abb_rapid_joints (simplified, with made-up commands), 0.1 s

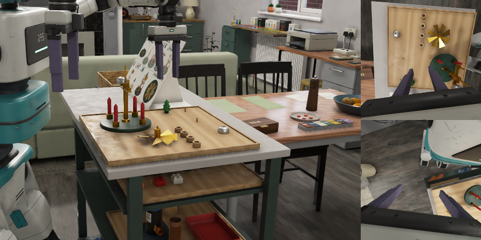R joints -34 134 75 130 -44 88 -102, 259 -160 1124, 0 0 -100, 0 100 0, 128. L joints 125 55 -116 95 -69 89 -18, 476 313 1051, 3 -5 -100, -80 -59 0, 51. Torso joints 364. Camera 568 -1217 1357, -3 96 -29, 100 4 3
T_ROB_R: MoveAbsJ [-33.7,134.1,75.4,129.5,-43.5,88.2,-102.3], v10, fine, tool0;
T_ROB_R: g_MoveTo 128.0;
T_ROB_L: MoveAbsJ [125.3,54.8,-116.5,94.5,-69.0,88.7,-18.2], v10, fine, tool0;
T_ROB_L: g_MoveTo 50.6;
Set_torso [364.1];

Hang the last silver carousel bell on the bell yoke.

T_ROB_R: MoveAbsJ [-33.7,134.0,75.4,129.5,-43.5,88.2,-102.3], v10, fine, tool0;
T_ROB_L: MoveAbsJ [119.6,48.8,-116.2,85.9,-70.0,83.4,-13.7], v400, fine, tool0;
